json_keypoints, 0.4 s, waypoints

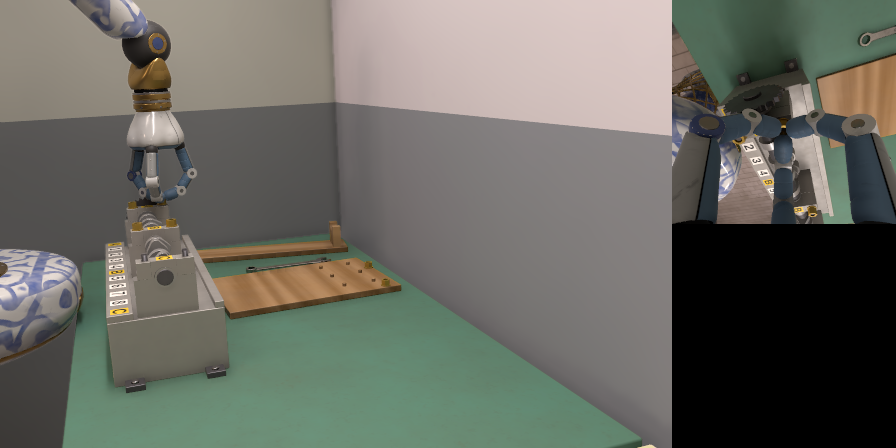R 365 132 152, 0 0 -100, 71 -70 0, 7, tips 0 -12 132, 10 5 132, -10 5 132. Base. Camera 305 -1027 353, 29 93 -22, 95 -30 -4
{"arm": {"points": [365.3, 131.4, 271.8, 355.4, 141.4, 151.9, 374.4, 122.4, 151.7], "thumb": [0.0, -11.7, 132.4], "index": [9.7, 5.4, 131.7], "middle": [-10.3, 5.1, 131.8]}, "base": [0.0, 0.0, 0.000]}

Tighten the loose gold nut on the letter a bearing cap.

{"arm": {"points": [366.3, 132.0, 270.6, 366.6, 142.0, 150.6, 365.1, 122.0, 150.6], "thumb": [0.0, -6.7, 129.4], "index": [5.5, 3.6, 129.0], "middle": [-6.0, 4.0, 129.7]}}
